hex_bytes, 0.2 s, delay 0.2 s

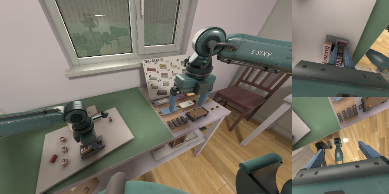R 151 240 275, 0 100 0, 97 0 23, 110. L -238 446 237, 0 100 0, 57 0 -82, 19. Base. Camera 492, 0 59 81, 100 0 0

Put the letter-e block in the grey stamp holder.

8008008008008008000007F880780080280C802BB7800800800
